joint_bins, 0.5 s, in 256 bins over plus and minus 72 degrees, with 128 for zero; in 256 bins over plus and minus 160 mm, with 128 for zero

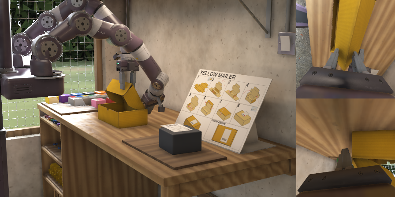R joints 6 54 40 49 60 53 -148, 558 -88 913, 11 68 -72, -98 -4 -19, 0. L joints -31 51 -7 90 1 47 -58, 466 -58 1031, -2 0 -100, 100 3 -2, 42. Torso joints 802. Base. Camera -375 -1799 1316, 47 86 -17, 88 -48 0

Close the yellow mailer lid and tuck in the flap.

128 128 128 128 128 128 128 0 122 116 136 150 104 94 154 115 128 128 128 128
